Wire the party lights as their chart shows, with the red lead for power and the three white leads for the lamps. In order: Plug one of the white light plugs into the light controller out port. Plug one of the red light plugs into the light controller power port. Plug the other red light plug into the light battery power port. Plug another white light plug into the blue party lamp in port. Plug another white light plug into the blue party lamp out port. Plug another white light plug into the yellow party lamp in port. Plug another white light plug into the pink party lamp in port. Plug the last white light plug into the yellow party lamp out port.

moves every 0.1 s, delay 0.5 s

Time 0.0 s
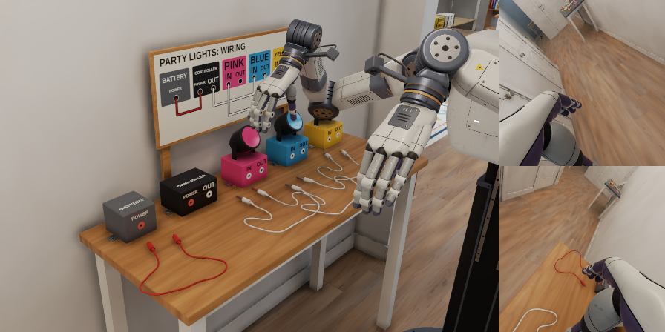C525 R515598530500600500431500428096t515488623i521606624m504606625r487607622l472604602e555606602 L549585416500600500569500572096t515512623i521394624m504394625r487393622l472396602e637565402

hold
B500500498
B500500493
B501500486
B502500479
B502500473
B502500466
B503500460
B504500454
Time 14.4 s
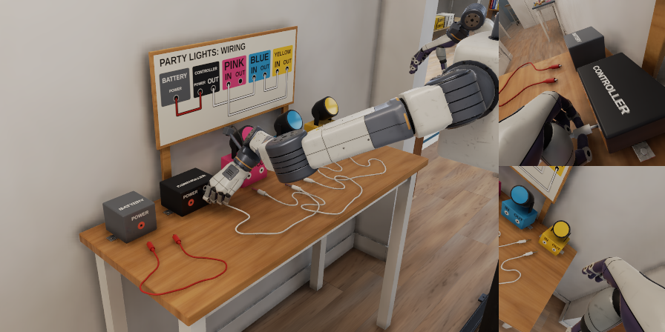C525 R651598653500600500425500566096t515488623i521606624m504606625r487607622l472604602e724606616 L472669556475593526566497575002t516466606i519444607m506455563r490457556l478458551e520601486

hold
L499500501500503500500
L502500497500506500500
L502500497500505500500
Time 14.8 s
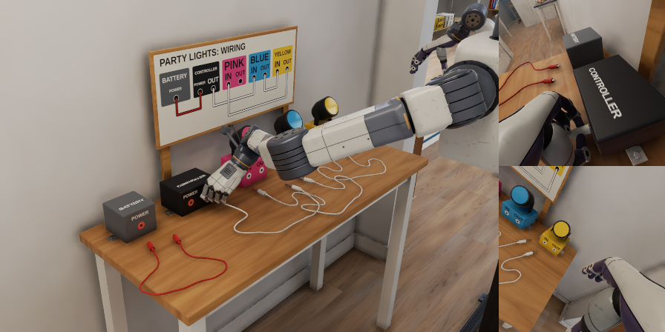C525 R651598653500600500425500566096t515488623i521606624m504606625r487607622l472604602e724606616 L470669559475593526565496576001t515465605i519444607m506455563r490457556l478458551e520601489

L502500498
Lt502489494i503513493r500499499
Lt500493496i502510495m500500499
Lt500491494i502512493
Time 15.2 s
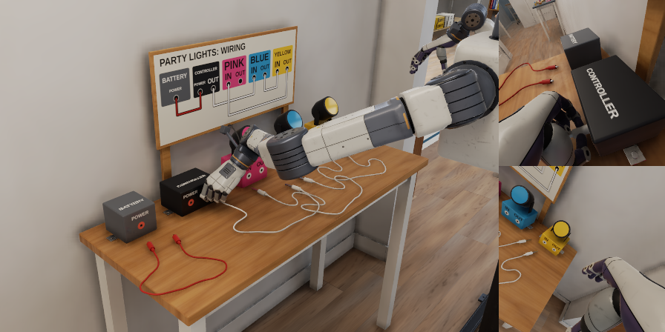C525 R651598653500600500425500566096t515488623i521606624m504606625r487607622l472604602e724606616 L470669559475593527566496575001t516465605i519443607m506455563r490457556l478458551e520601489

L500501499t500495498i501506497m500501500
L499501501t501500500i499501499m500500501r500501500
L497500502t500502500i497499499
Lt500504500i499497499
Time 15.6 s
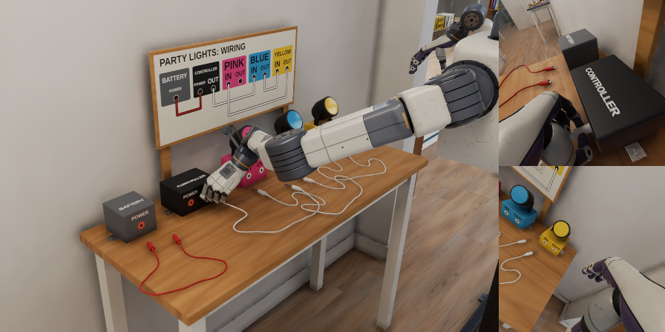C525 R650598653500600500425500566096t515488623i521606624m504606625r487607622l472604602e724606616 L471669558476593528569496573002t517466606i519443608m506455562r490457556l478458550e520601487

Lt499511499i498489499m500501503r500501502l500501501
Lt499511500i497487499m500501506r500501503l500501503
L501496500t499506500i498491500m500502507r500502507l501502506
L502488498t500500501i499498501m500501507l500500504
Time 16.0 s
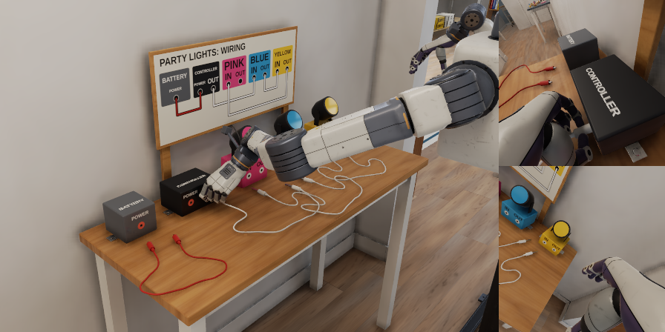C525 R651598653500600500425500566096t515488623i521606624m504606625r487607622l472604602e724606616 L470669558476593527568496573003t517466606i519442608m506455563r490457556l478458550e520601487

L503482490i500501501m500500505l500501502
L504481476r500500502l500500502e493488471
L502485464500502500500m500500502r500500502e493486460
L497489455500504500500m500500501r500500502
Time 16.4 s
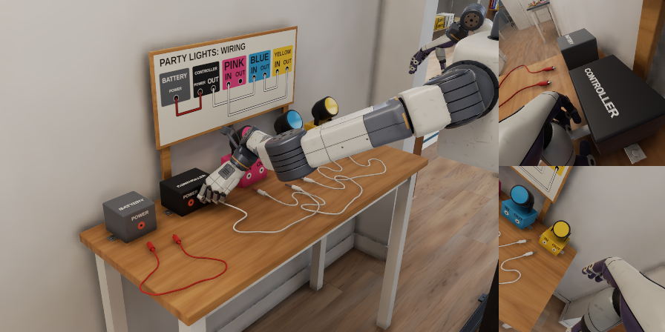C525 R650598653500600500425500566096t515488623i521606624m504606625r487607622l472604602e724606616 L470669558476593528569496573019t517477606i517431607m506456567r490458558l478460552e520601487

L491494453500507500500r500500502l500500502
L486499452500510500500
L483502453500511500500
L481503452500512500500l501500501e508482454
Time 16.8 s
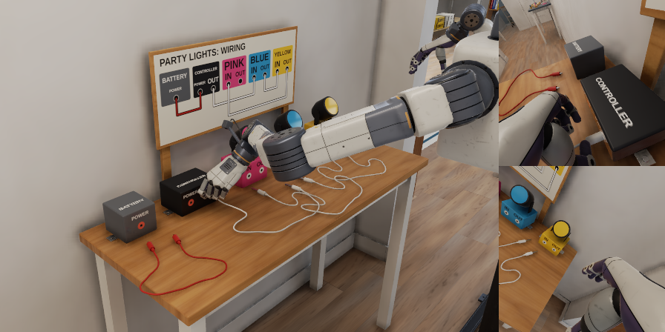C525 R650598653500600500425500566096t515488623i521606624m504606625r487607622l472604602e724606616 L471662552475593528569496573017t517476607i517431608m506456573r490460563l478460557e518598481

L481503453500513500500
L480503453501513500500
L484503461501510500500
L488501471500507500500
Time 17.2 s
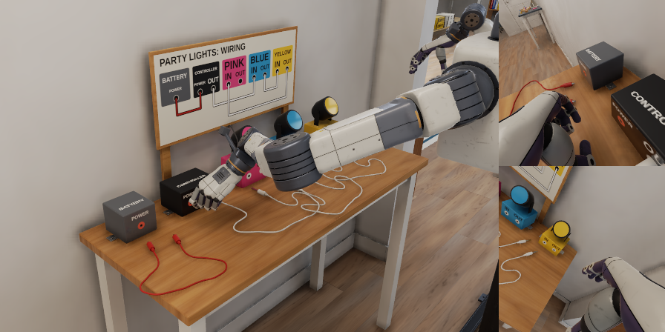C525 R650598653500600500425500566096t515488623i521606624m504606625r487607622l472604602e724606616 L466661530479593531578497563017t517476607i517431608m506457574r490460566l478460559e519592455

L493500484500505500500
L497500493
hold
hold
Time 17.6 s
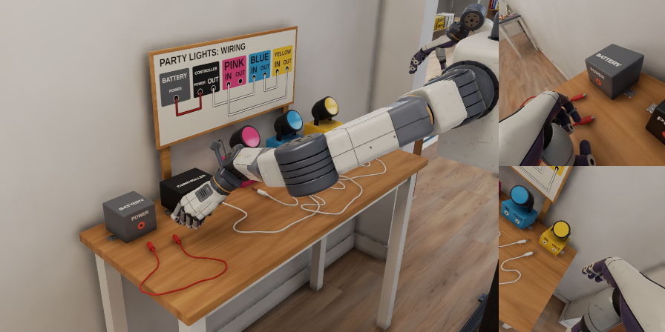C525 R650598653500600500425500566096t515488623i521606624m504606625r487607622l472604602e724606616 L459662514484593534587496550017t517476607i517431608m506457574r490460566l479460559e522586442

hold
hold
hold
L500500501
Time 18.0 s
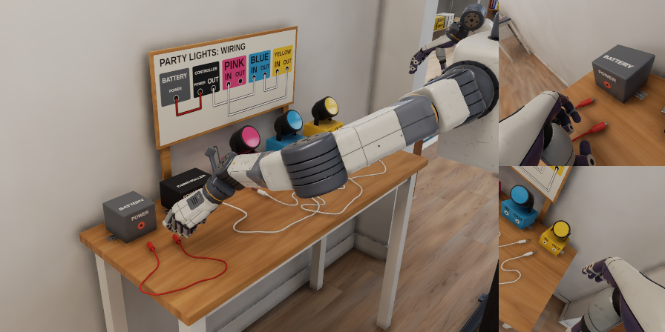C525 R650598653500600500425500566096t515488623i521606624m504606625r487607622l472604602e724606616 L457662508486593535589496545017t517476607i517431608m506457574r490460566l479460559e525583436

hold
L500500501
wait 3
L496506502500499500500t500498499i500502499
L492513505t501495498i501504498m500500498r500500499l500500499
L487519508500499500500t500498499i500502499m499500500r499500500l500501500
L485523509500499500500t500496499i500503499m500500499r500500499l500500499
L488523507500498500500t500502501i500499501m500500501r500500501l500500501
L492521505t500501501m500500501
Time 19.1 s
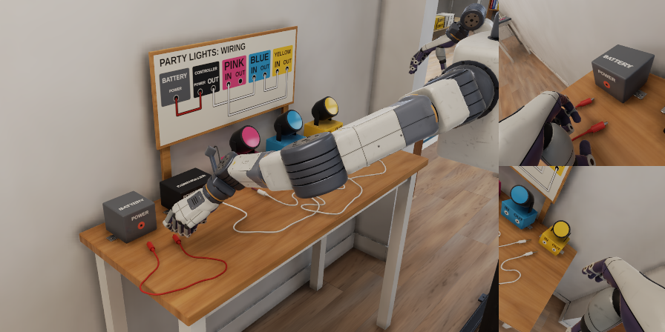C525 R651598653500600500425500566096t515488623i521606624m504606625r487607622l472604602e724606616 L457663508486593535589496545017t517476607i517431608m506457574r490460566l479460559e524584437

L496516502t500502501e497506511
L499513500
L499507500
hold
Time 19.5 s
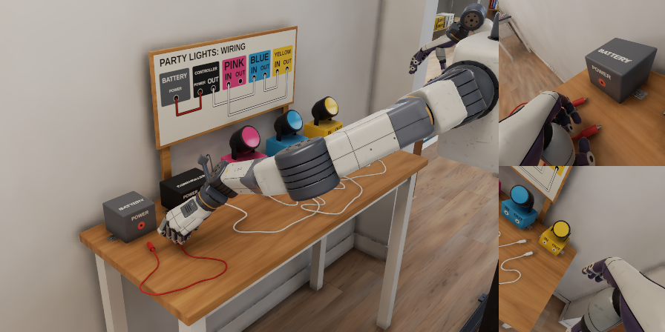C525 R650598653500600500425500566096t515488623i521606624m504606625r487607622l472604602e724606616 L452670511486593535588496546011t517472605i518434606m506457573r490460565l479461559e523588443

Li499499501
hold
Li499499502
Lt500495500i500503501
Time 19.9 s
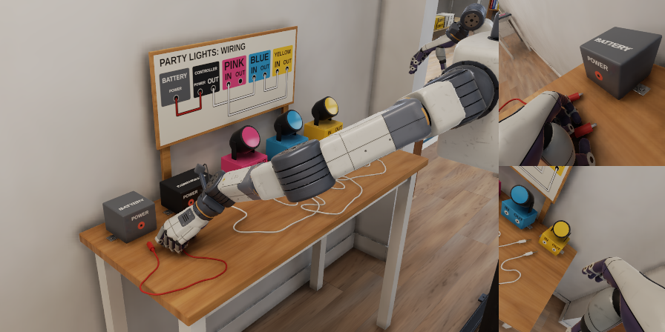C525 R650598653500600500425500566096t515488623i521606624m504606625r487607622l472604602e724606616 L450676512485593535588496547013t517474606i518433607m506457574r490460566l479461560e521592447

Li500504501
hold
Li500504501
Lt500499500i500504501
Lt500502500i500504501
Lt500504500i500505500
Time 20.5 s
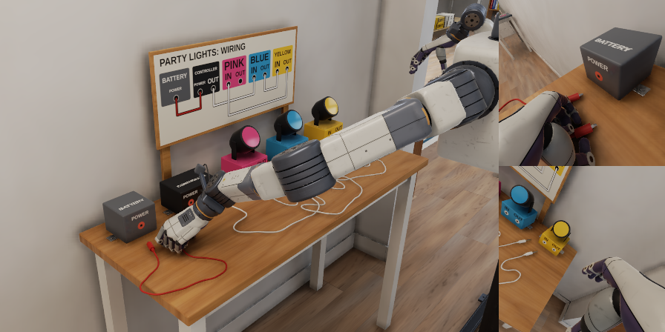C525 R651598653500600500425500566096t515488623i521606624m504606625r487607622l472604602e724606616 L450676512485593535588497547011t517472606i517434607m506457574r490460566l479461560e521592448

Li500505500
Lt501500500i500500501
Lt501491497i501505497m500500499r500500498l500500498
Lt502484494i502510494m500500497r500500497
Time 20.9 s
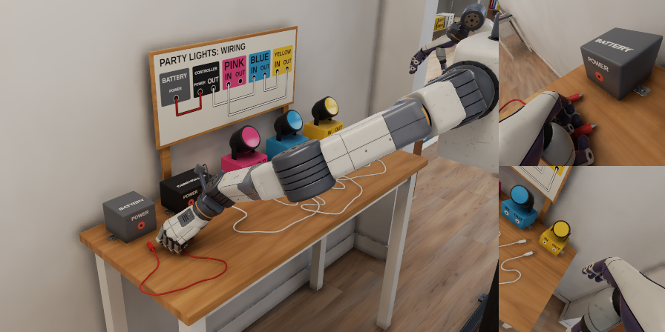C525 R651598653500600500425500566096t515488623i521606624m504606625r487607622l472604602e724606616 L450676512485593535588497547006t517468606i518438608m506457574r490460566l479461560e521592448

Lt502481491i503515491r500500497l501500497
Lm500500497r500500497
Li503515492m500500497r500500497l501499498
L501496501m500500497r500500497l501500498
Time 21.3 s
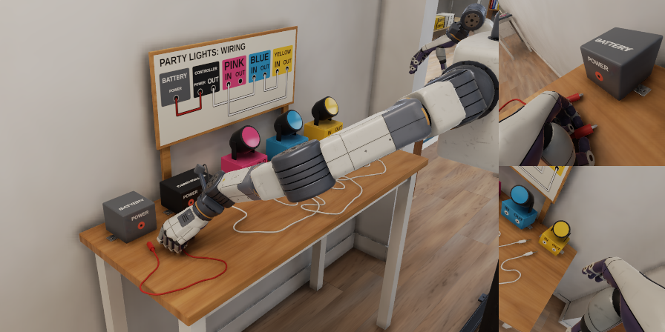C525 R651598653500600500425500566096t515488623i521606624m504606625r487607622l472604602e724606616 L450676512485593535588497547007t517471606i518441607m506457574r490460566l479461560e521592448

L501488502i503515492m500500497r500500497l500500498
L505481508501496499500t501487493i502513493m500500497r500500497l500500498
L514482518502490497500t501492496i502509495m500500497l500500498
L523487527503486495500t501496498i501506497m500500497r500499497l500499498
